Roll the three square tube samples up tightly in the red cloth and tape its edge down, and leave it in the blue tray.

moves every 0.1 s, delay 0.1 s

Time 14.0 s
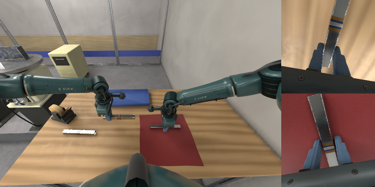C540 R533631329500600500500500600027e591535305 L460616335500600500500500400019e398537298

R500480501 L519497495
R502463501 L538494490
R511459502 L548492487
R523466503499500500503 L549492486
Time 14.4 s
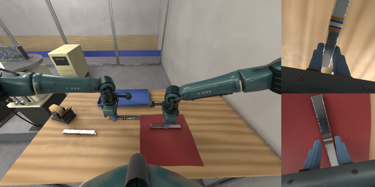C540 R535619329500600501500499600027e595529302 L473614331500600500500500400019e406536302

R538479506 L548493487
R549489509 L548492487
R555496510 L549492487e540496513
R556496510e533509471 L549492487501500499500e541495511
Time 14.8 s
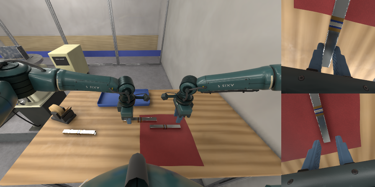C540 R556613333500600500500500600030e608527292 L495611325500600500500500400019e422536308

R556496509 L548492487
R556496509500500500504 L548492487
R555496510 L548493487
R556496510500500500504 L545494488
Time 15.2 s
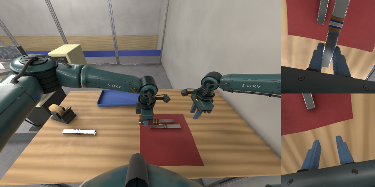C540 R579611337500600500500500600036e620531280 L515607319500600500500500400019e439534311

R555496509 L528496492
R551496509
R532497505 L500499500
R512499502
